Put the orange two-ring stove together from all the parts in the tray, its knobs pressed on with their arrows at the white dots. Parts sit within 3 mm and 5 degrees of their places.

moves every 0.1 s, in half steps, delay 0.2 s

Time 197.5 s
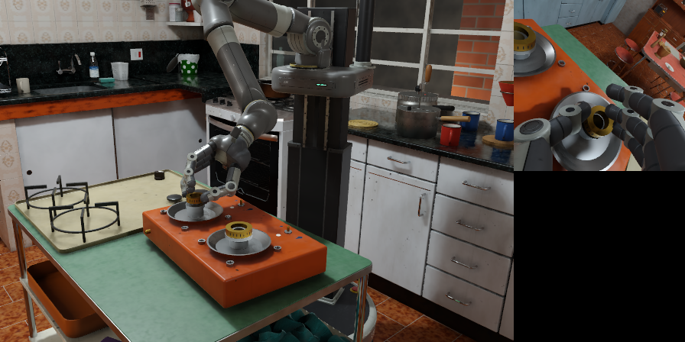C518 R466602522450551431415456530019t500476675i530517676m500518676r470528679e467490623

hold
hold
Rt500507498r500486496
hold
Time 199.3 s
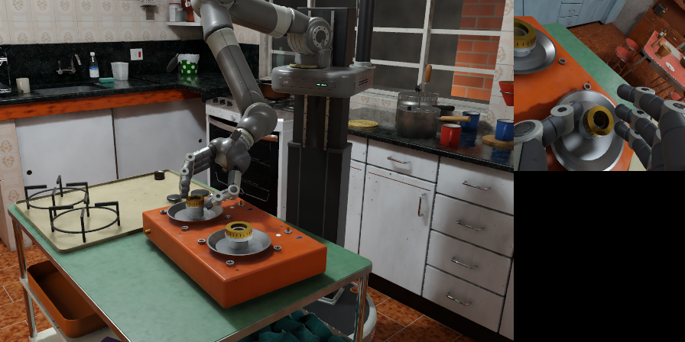C518 R466602522450551431415456530044t500465675i530533678m500533678r470534678e467489623

R500456500e504468516
R498474501
hold
hold
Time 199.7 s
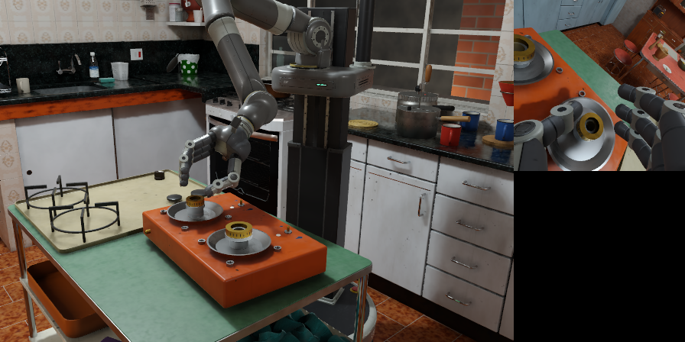C518 R466593522449551431415456530046t500464676i530534678m500533678r470534678e468483625

hold
Ri500501500
Rt500492503i500512502m500508503r500512502
Rt500473505i500538503m500527505r500537503
Rt500456503i500574490m500545503r500573490
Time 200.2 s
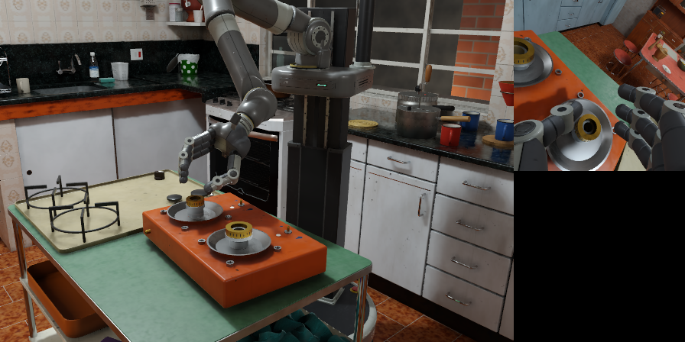C518 R466593522450551431415456530049t500463677i530536679m500535678r470536679e468483625

Rt500452498i500569484m500547498r500569484
Rt500465495i500546482m500533495r500547482
Rt500480495i500516490r500518489
Rt500490496i500514489r500512491
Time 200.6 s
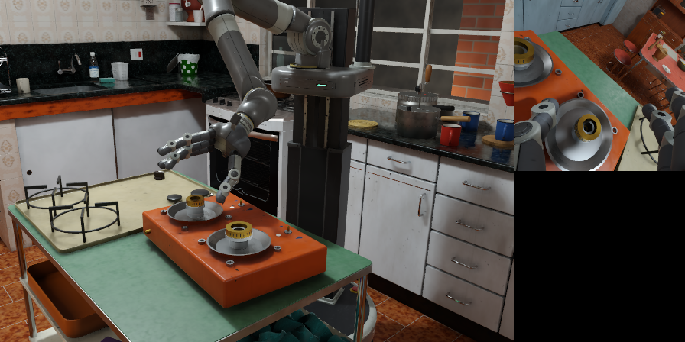C518 R466593522449551431415456530145t500416679i530610668m500585680r470611668e468483625

Rt500496498r500510492
R500496500t500502499m500497500r500508493
R500478500t500511500m500489500
R499464507500502500500t500511500m500489500
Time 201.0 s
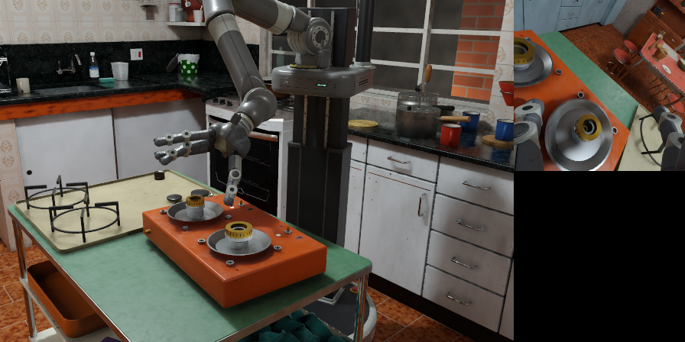C518 R466593522450551431415456530152t500409676i530623658m500589678r470623658e468482625

R488468535501512493500t500510499m500490499
R476482562503520486500t500508499m500490499
R467500578503526481500t500507499m500489499
R466514581502528480500t500506500m500488500e486482540
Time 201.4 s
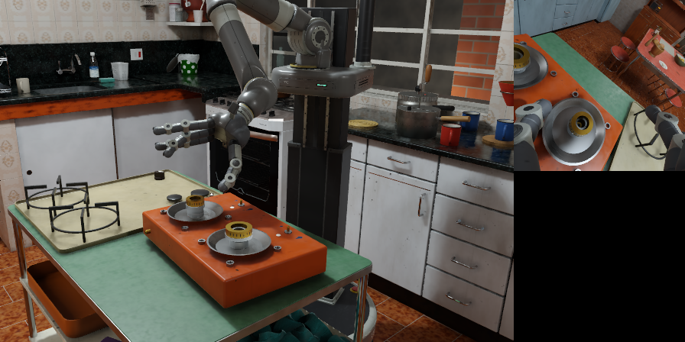C518 R463587529447555435415461536130t500422676i530624657m500575678r470620661e469474631

R468520580502530480500t500506500m500488500e484488539
R467520578504530479500t500507500m500487500e489486537
R468518576504530479500t500508500m500488500e494484537
R470518575503530481500t500508499m500488500e495484535
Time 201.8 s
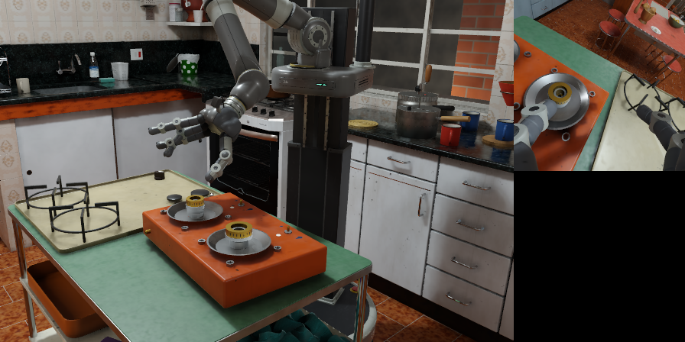C518 R456591547444564448420473554108t500429676i530624657m500560678r470620661e466471640

R471518572505528481500t500509499m500488500e495484536
R469518571504528479500t500509500m500488500
R469518571504530479500t500509500m500488500
R470516570505530481500t500510500m500488500
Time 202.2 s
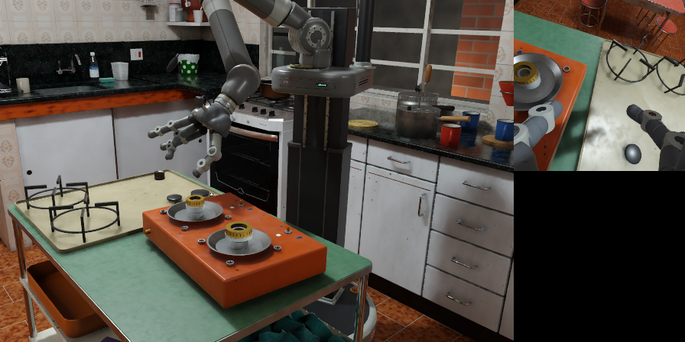C518 R451594562444573461429482568088t500437676i530624657m500548678r470620661e465468646

R472516570503528481500t500510500m500488500e496486538
R470518570502528480500t500510500m500488500e493490542
R469518571504528479500t500512500m500489500e497490540
R468516569504528479500t500512500m500495500e500490537
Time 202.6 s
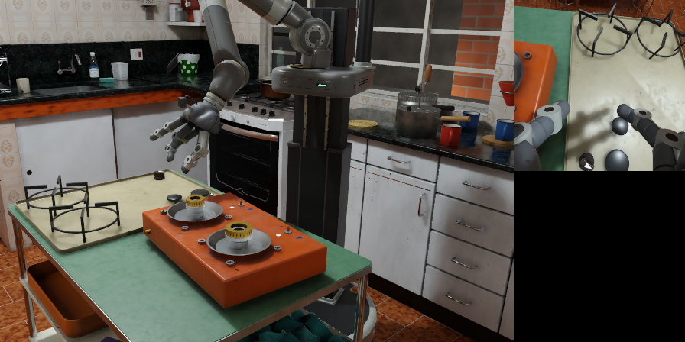C518 R444598578449582474443491582063t500447676i530624657m500534678r470620661e464465654

R470516569504530479500t500512500m500496500e498492538
R470516569504530479500t500512500
R468518569504528479500t500512500m500498500
R467518572503528481500t500512500
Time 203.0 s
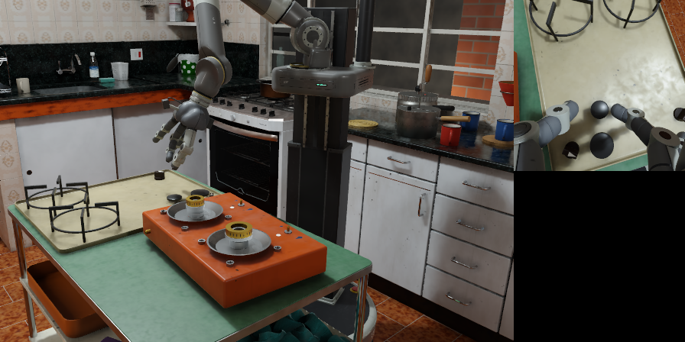C518 R437603596460591488465497594041t500461676i530624657m500526678r470620661e464462665

R467518574503528481500t500508498i500498502m500486496r500503497e491506542
R467518574504528479500t500502500i500501499m500499500r500504496e487514548
R466520576504528479500t500507498i500499501m500491497r500504497e488518550
R466520576504528479500t500501501i500501499m500507502r500505496e487522553
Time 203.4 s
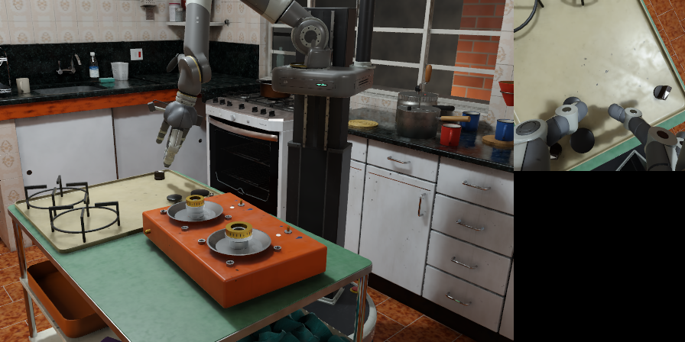C518 R430607612472596497485498599023t500472675i530624658m500518676r470619662e462464674

R465520579502530480500e486528555
R464520582502530480500r500502498e484532556
R464520582504528479500e486536555
R465520579503526481500m500501500r500502498e487538553
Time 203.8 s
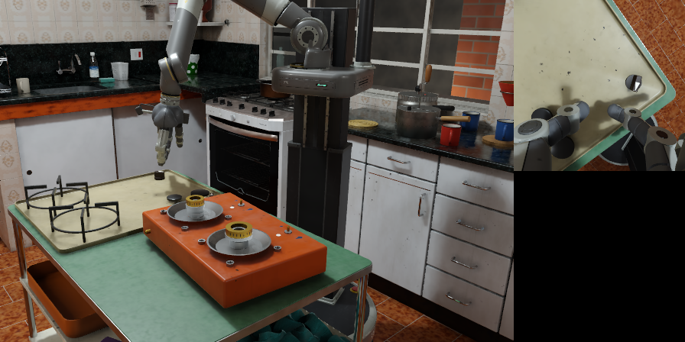C518 R424611627486599503505497600026t500473676i530624657m500523678r470623658e460467683

R473518565503520486500r500503497
R480512547503514490500
R490506523502508495500
hold
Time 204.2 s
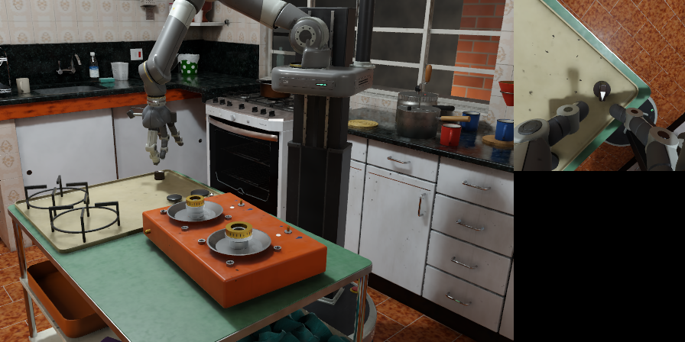C518 R418615643500600506522494597028t500473676i530625657m500525678r470622659e458475695

R500500500r500504496
hold
hold
hold
R500512500500498500500
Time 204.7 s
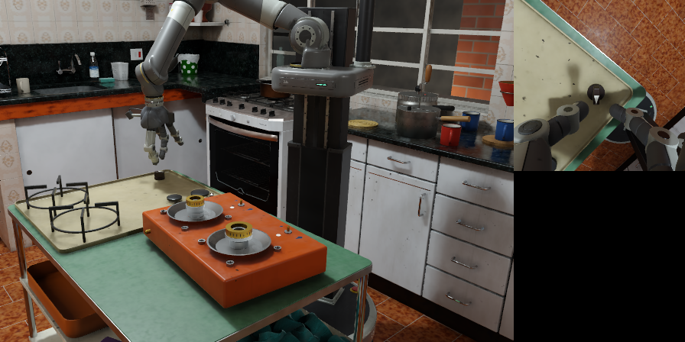C518 R417615645501600507524493597028t500473676i530625657m500525678r470622659e457476696

R499528498500496500500
R497542499500494500500
R499546498
R500542500500498500500
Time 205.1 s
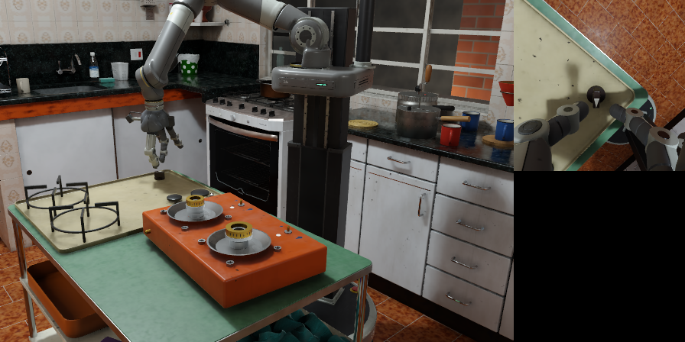C518 R417619645501600507522493597028t500473676i530625657m500525678r470622659e456479696

R500532500
R500516500
hold
hold
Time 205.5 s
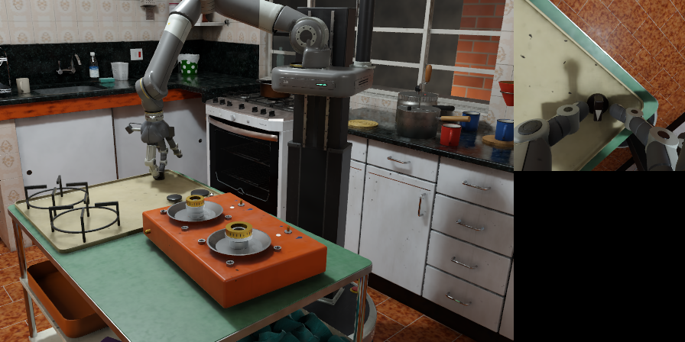C518 R416628645502600507520493598028t500473676i530625657m500525678r470622659e453485694

hold
Rt500504500m500496500r500502498
Rt500505500m500495500
Rt500505500
Rt500505500m500495500r500503497
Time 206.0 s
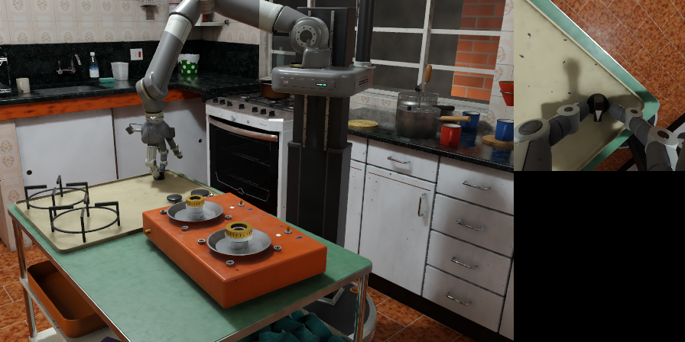C518 R416628645501600507520493598023t500475676i530625657m500522678r470621660e453485694

Rt500505500m500495500
Rt500505500m500495500
Rt500505500m500495500
Rt500505500m500495500
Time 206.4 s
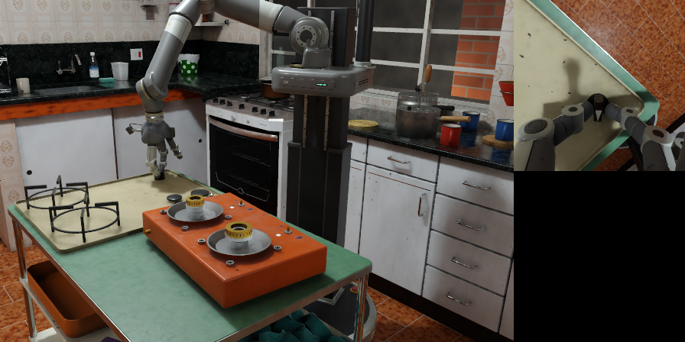C518 R416628645501600507520493598014t500480676i530625657m500517678r470621661e453485694

Rt500501500m500499500
Rt500508496i500497503m500487494r500502498
Rt500516492i500493506m500474487r500499501
Rt500523488i500493506m500466480r500495504
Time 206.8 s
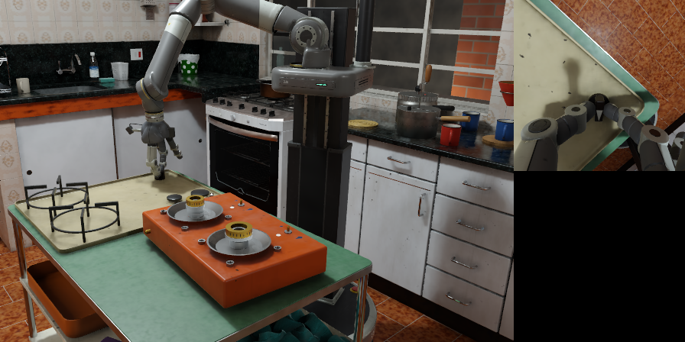C518 R416628645501600507520493598008t500483676i530624657m500515678r470620661e453485694

R500496500i500492506m500467481r500493505
R500478500t500521490i500492506m500467482r500492506
R503454497500498500500i500492506r500492505
R511432485500488500500i500492505r500492505e521456509
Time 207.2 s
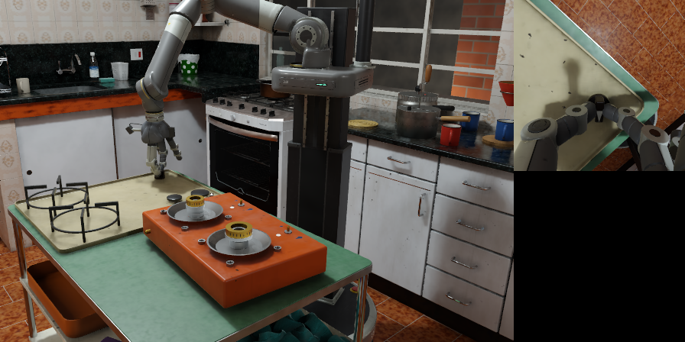C518 R416626645501600507520493598005t500485675i530615665m500513677r470613667e454484694

R522420469500478500500i500492505e524452505
R529438460500470500500i500492505r500493504
R533462454500466500500i500492505r500493504
R534482451501464497500
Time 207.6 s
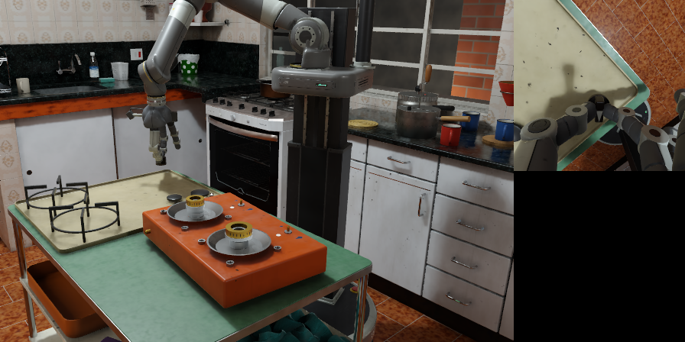C518 R421611639500600507506493600005t500485675i530606671m500513677r470605672e458474695

R535492453501462497500
R533496454500462500500
R534494456500462500500r500498501
R532494457500464500500
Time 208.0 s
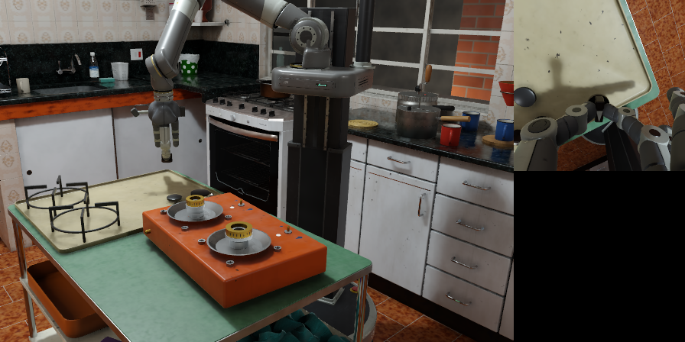C518 R428608629498600507477493597005t500485675i530600675m500513677r470600675e458472690

R530496457499464498500e494508490
R531496459499462498500e494510490
R529494460500464500500e495508487
R529494460500464500500
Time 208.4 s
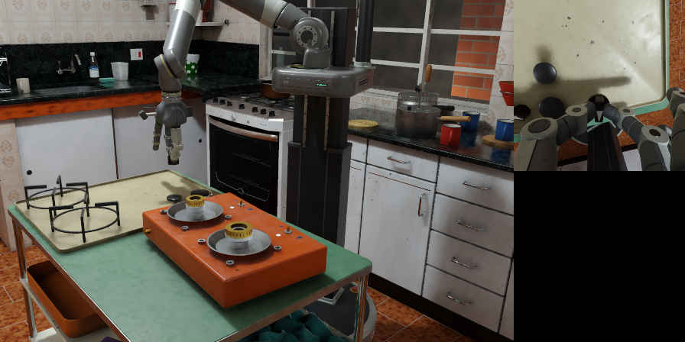C518 R435607619497600506451493587005t500485675i530600675m500513677r470598675e457474687

R531494459498464501500
R529496460500464500500
R529496460500462500500
R529496460500462500500
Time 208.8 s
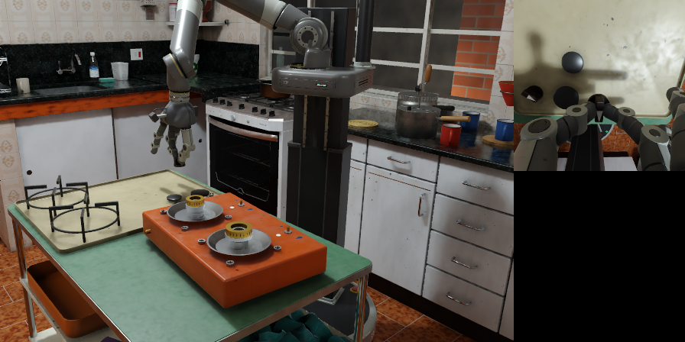C518 R441606611495600505429493570005t500485675i530600675m500513677r470598675e456475683

R529494460500464500500
R530494457499464498500e492514481
R530494457500464500500e491516482
R531494459500464500500
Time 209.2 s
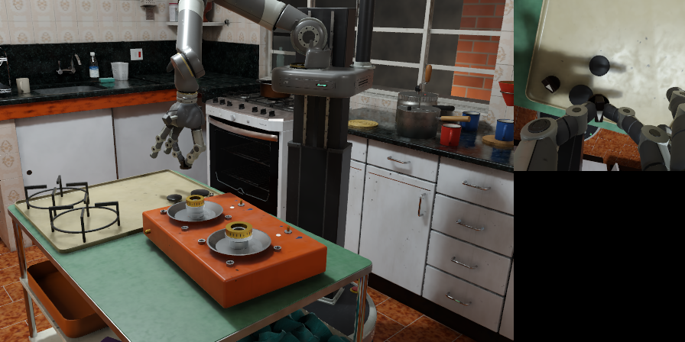C518 R448605601494600503412493546005t500485675i530600675m500513677r470598675e455477678

R533494459500462500500
R534496456498462501500
R533494454500464500500
R532494457500464500500
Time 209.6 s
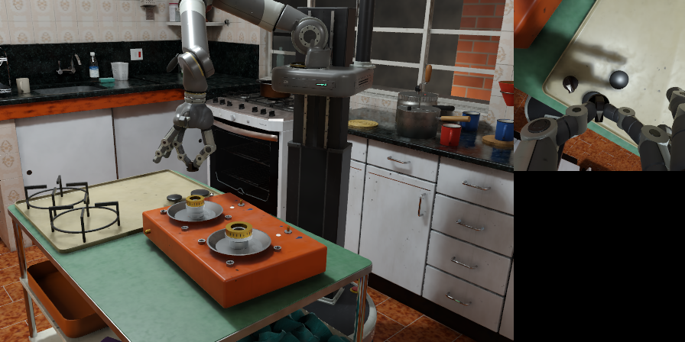C518 R454604592492600501402492519005t500485675i530600675m500513677r470598675e454479672

R533494454499464498500e496520474
R535494453499464498500e495522472
R535494453500464500500e497520467
R534494451498462501500e499518466
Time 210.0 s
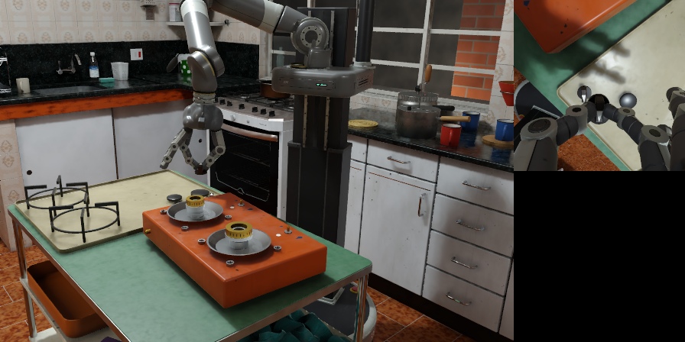C518 R461603583493600500400493495005t500485675i530600675m500513677r470598675e453482667

R534494451498462501500e499518466
R535494453500464500500e500518463
R535494453500464500500e502520462
R536494451500464500500e503518464
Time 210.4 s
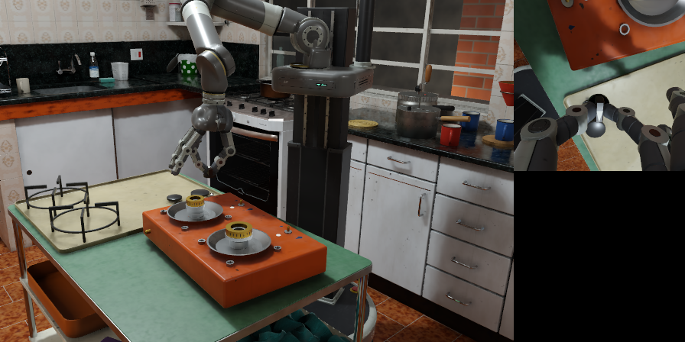C518 R469601571493600497407493463005t500485675i530600675m500513677r470598675e453487658

R536492451498464501500e504520462
R534494451498464501500
R535496453500462500500
R534492451500462500500
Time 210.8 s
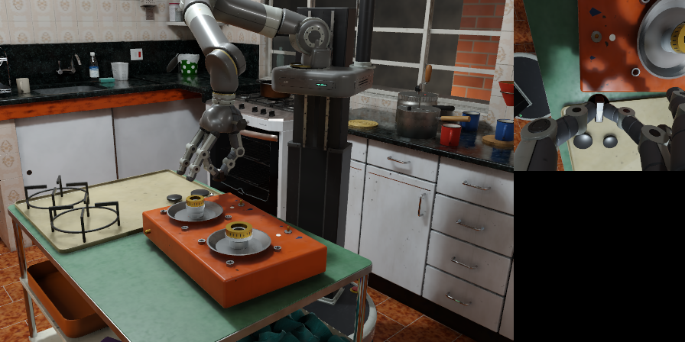C518 R477600560494600495421492439005t500485675i530600675m500513677r470598675e453491649

R537494453500464500500
R535494453500464500500e508526462
R535494453498464501500
R533494454497464499500
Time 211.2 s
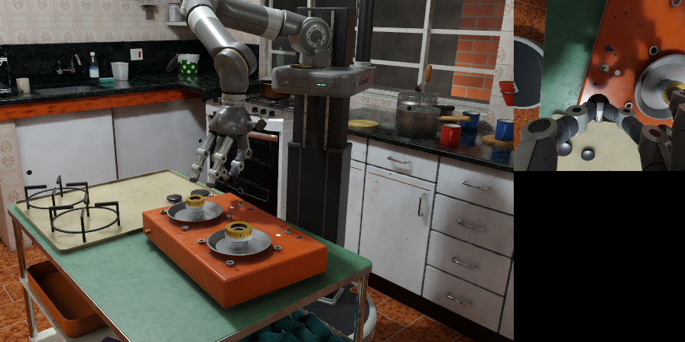C518 R485599549496600494442493419005t500485675i530600675m500513677r470598675e455496640

R533494454500462500500
R533494454500462500500
R533494454498464501500e513528464
R532494457498464501500
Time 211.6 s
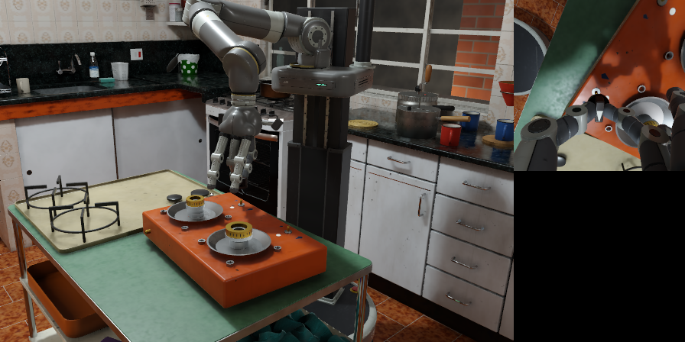C518 R492597539498600493467493406005t500485675i530600675m500513677r470598675e458500632

R532494457500464500500
R533494454500464500500
R533494454498464501500
R534494456498464501500
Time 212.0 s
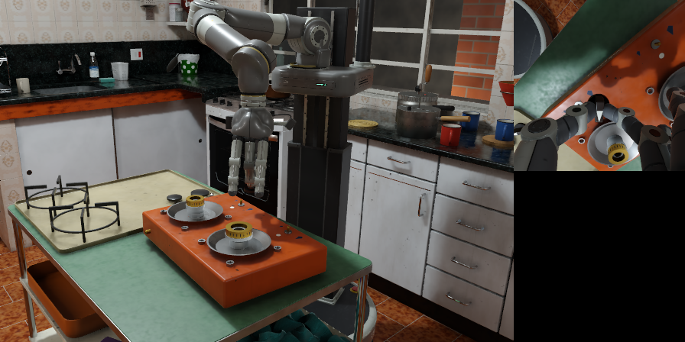C518 R499596529500600493495493400005t500485675i530600675m500513677r470598675e463506623

R534494456500462500500
R534494451500462500500e532528457
R534496451498464501500
R536500451497464499500
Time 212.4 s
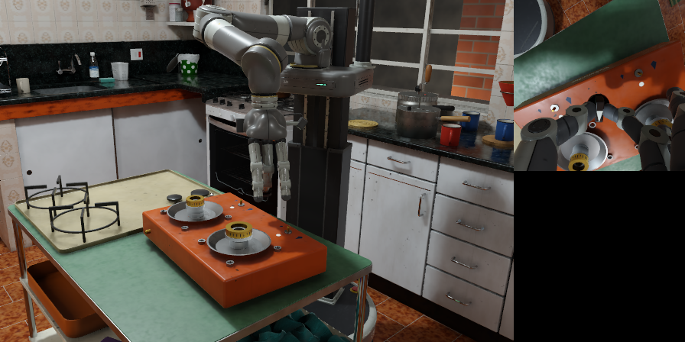C518 R507595519502600493524493403005t500485675i530600675m500513677r470598675e469511614

R538502450498464501500
R538512450500464500500
R536522451500466500500
R526536463498474501500
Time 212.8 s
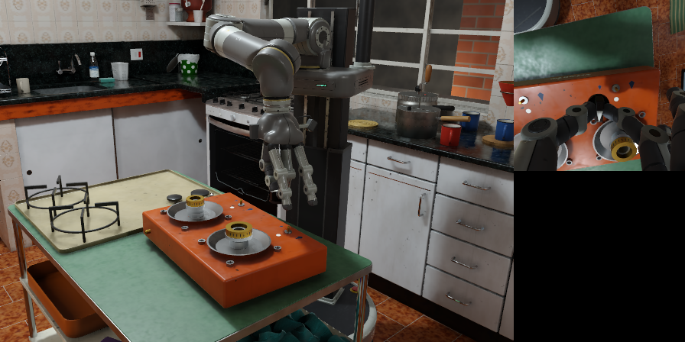C518 R515596508504600494549493413005t500485675i530600675m500513677r470598675e478516604

R515538479498486501500
R505524491498494501500
Rm500466481r500499500
hold
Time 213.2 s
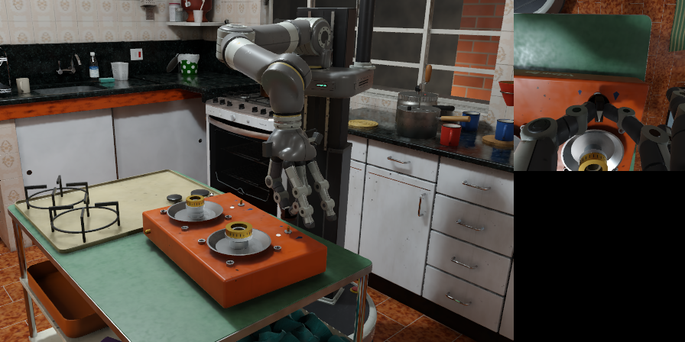C518 R519603502505600495561493421005t500485675i530600675m500513677r470598675e485522599

hold
R500500500r500498501
R500502500
R500504500498506501500
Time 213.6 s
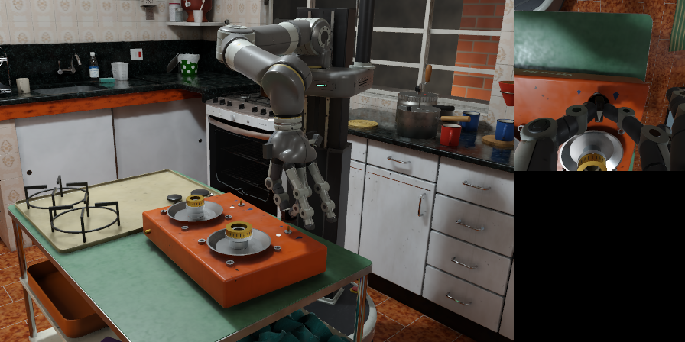C518 R519603502505600494561492421005t500485675i530600675m500513677r470597675e484522599

R498508501498510501500
R498514501500508500500
R500520500
R500520500
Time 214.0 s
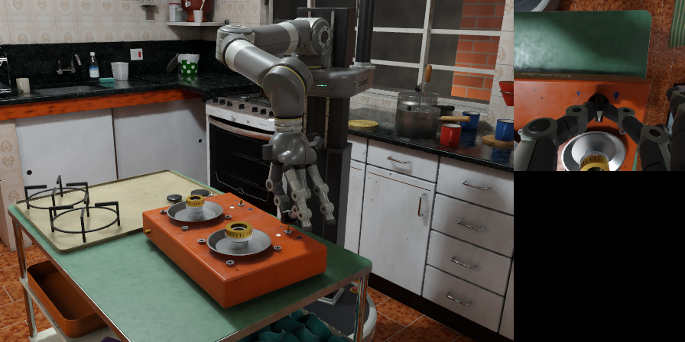C518 R519604502504600493557492418005t500485675i530600675m500513677r470595676e484522599

R500514500
R501508502
hold
R500500500
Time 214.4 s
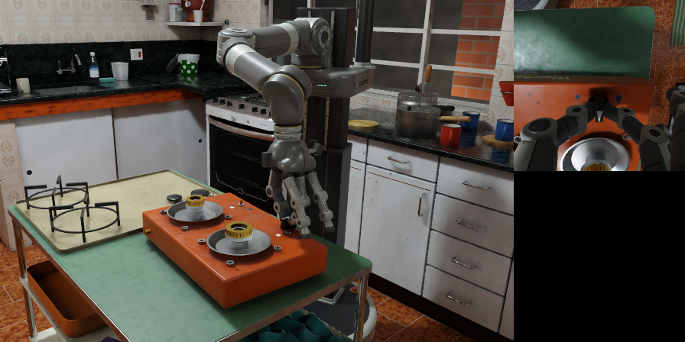C518 R519608502504600493557492418005t500485675i530600675m500513677r470595676e484524599

hold
R500500500
R500508500e501514502
R500516500
R498522501
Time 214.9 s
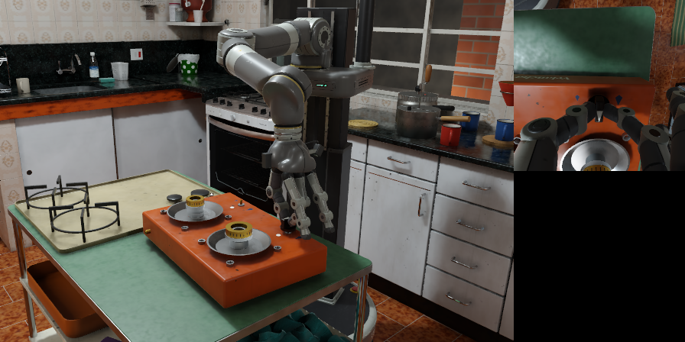C518 R519609502504600493557492418005t500485675i530600675m500513677r470595676e485525599

R501524502
R501532502
R500538500m500467482r500499500
R500540500
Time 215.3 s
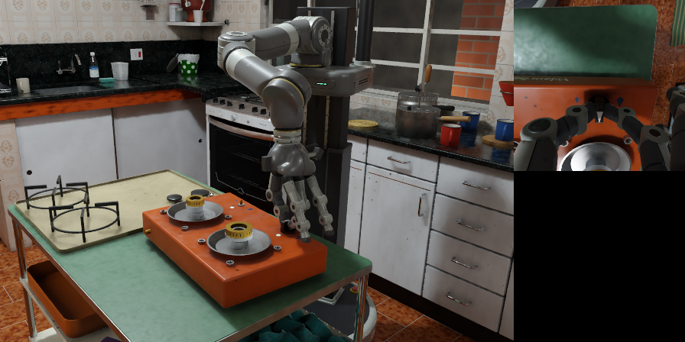C518 R519610502504600493556492418005t500485674i530600675m500514677r470595676e485526599

hold
R499532498
R501524497
R501510497
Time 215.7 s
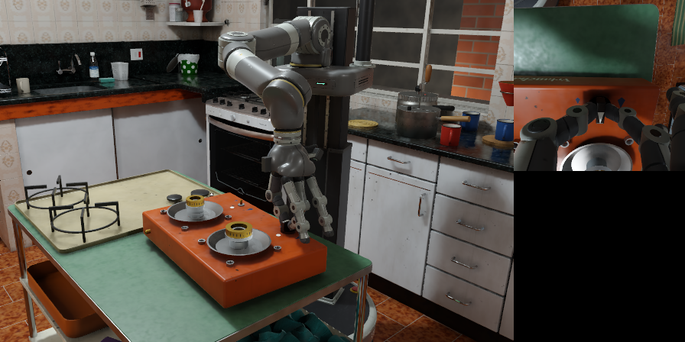C518 R519610502504600493556492418005t500486673i530600675m500515677r470594677e485526599

R500500500
R500498500
hold
hold
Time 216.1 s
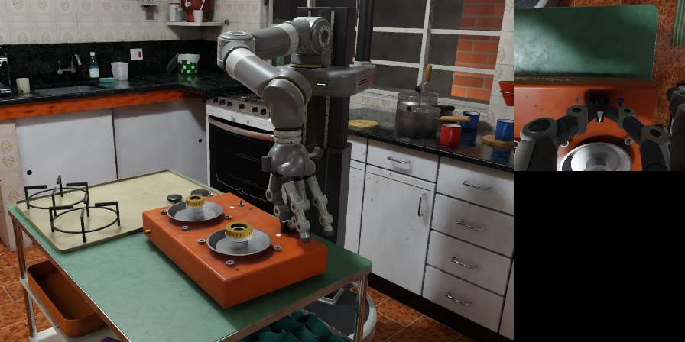C518 R519610502504600493557492418005t500485674i530600675m500514677r470594676e485526599

Rt500511496m500482493
Rt500501500m500499500
Rt500499500m500501500
Rt500497500m500502500
Rt500496499m500503499
Rt500492500i500507496m500507500r500509496
Rt500491501i500514491m500508500r500519490
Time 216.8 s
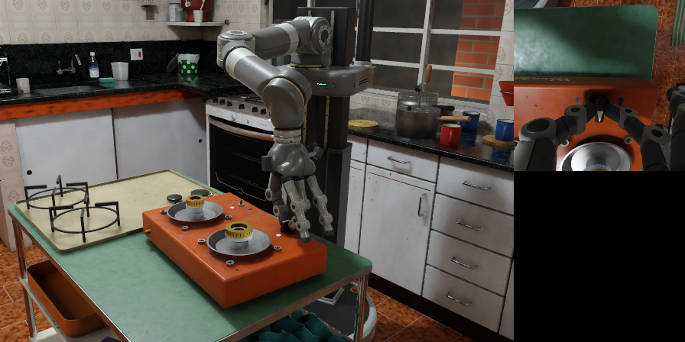C518 R519610502504600493557492418011t500482675i530600675m500517678r470594676e485526599

Rt500493501i500514491r500523486
Rt500496501i500513491r500519487
Ri500513490r500512491
R500488500i500510492r500508493
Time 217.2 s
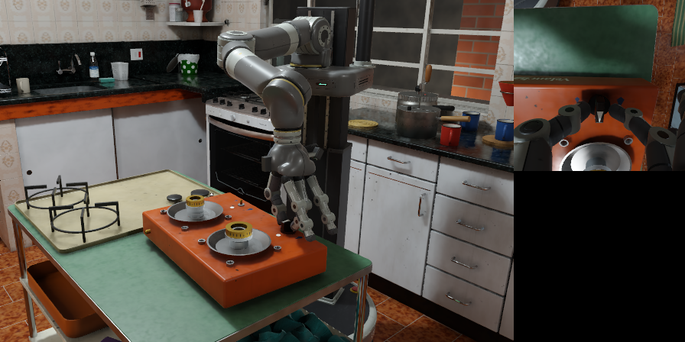C518 R519610502504600493557492418026t500475675i530614666m500524678r470616664e485526599

R500468500i500507494
R492452512498508501500r500502498
R479446532500520500500r500505496
R471460551500528500500r500505496
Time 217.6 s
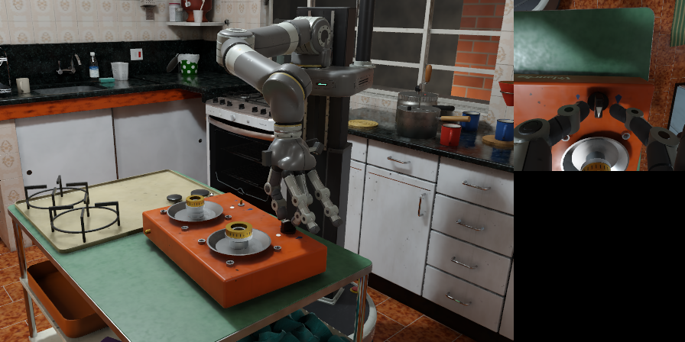C518 R519605502504600493556492418027t500474676i530624658m500525678r470620661e484524599

R467484557500534500500e450476546
R467504557501536497500
R466508555501536497500
R467506552502536499500
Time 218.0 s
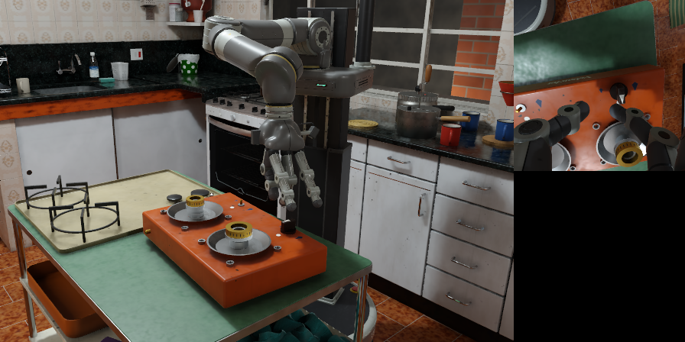C518 R511600515502600491533491406027t500474676i530624657m500525678r470624658e472515610

R467508552502536499500
R469510551502536499500e469486541
R470508549502536499500
R470506549502536499500
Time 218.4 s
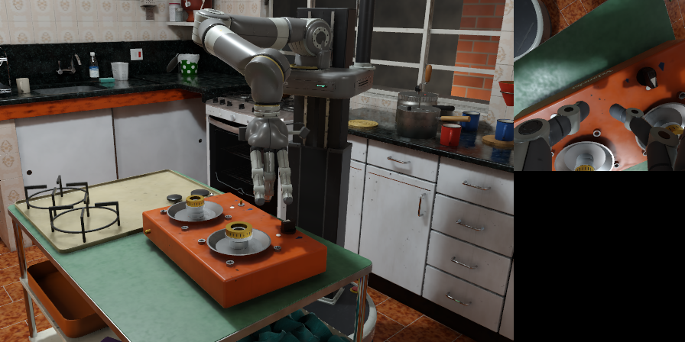C518 R504601526500600491505491401027t500474676i530624657m500525678r470623658e464511620

R470506549502536499500
R472506548502536499500
R472508548502536499500e481482538
R471508546500536500500e483484537
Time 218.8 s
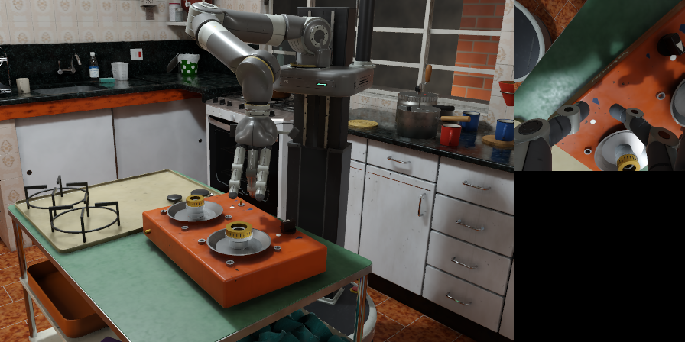C518 R498603537498600492477492403027t500474676i530624657m500525678r470623658e459506628

R469506547500536500500e485482537
R471506546502536499500e487478536
R473506545502536499500e488482533
R474508547502536499500
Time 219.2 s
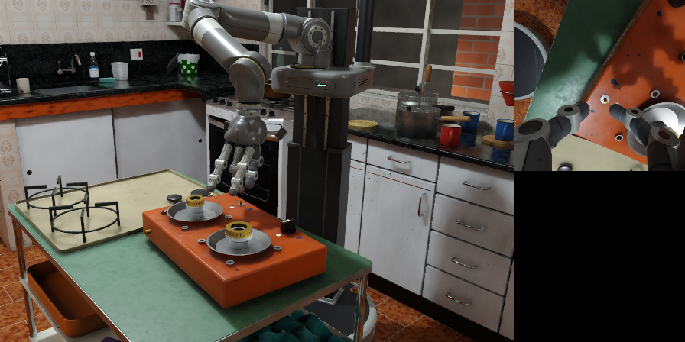C518 R491604547496600493451492413027t500474676i530624657m500525678r470623658e456501637

R470508549500536500500
R469506547500536500500
R472506548502536499500
R472506548502536499500
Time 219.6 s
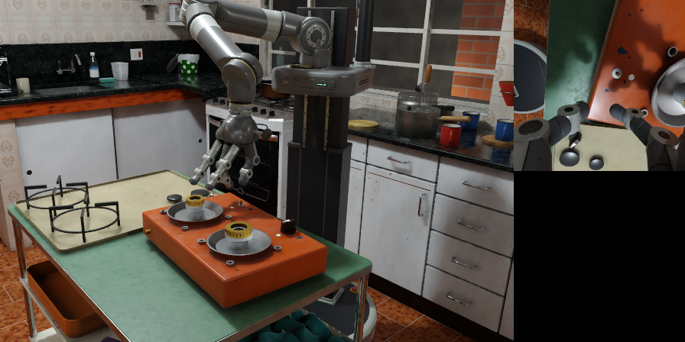C518 R485606558494600494429492430027t500474676i530624657m500525678r470623658e453497645

R468508550500536500500e492486540
R469508551500536500500e491488542
R469508551502536499500e494484539
R469508551502536499500e496482538
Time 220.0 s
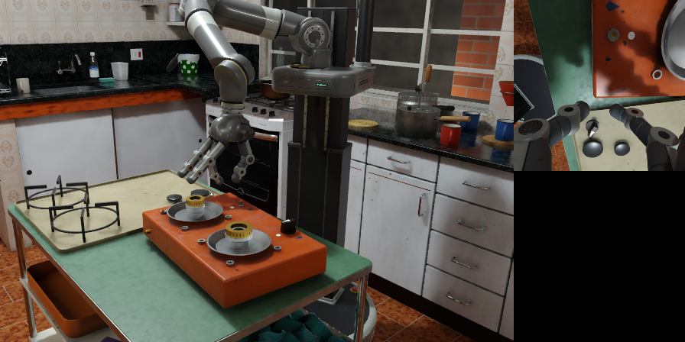C518 R479607569493600496412492453027t500474676i530624657m500525678r470623658e452493654

R468510554500536500500e496486543
R466514555500534500500e496488543
R465518557502534499500e495494541
R468522550502530499500
